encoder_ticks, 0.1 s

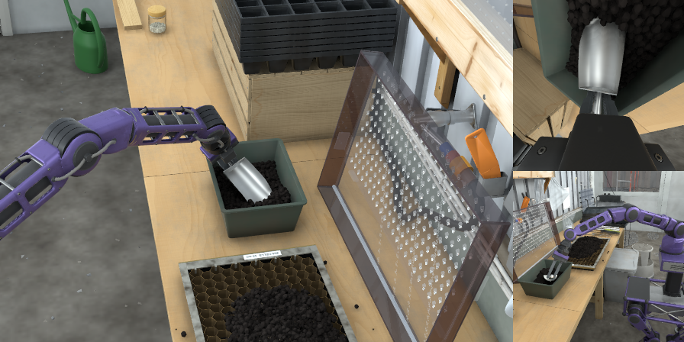R joints -35 65 -4 47 28 38 82, 662 493 97, 31 49 -82, -83 -29 -48, 17. Torso joints 50. Camera 338 -1166 1320, 19 78 -59, 98 -21 3
1651,2785,2003,2582,2365,2484,2984,17,50

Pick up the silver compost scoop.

1590,2787,1914,2559,2309,2497,3068,0,51
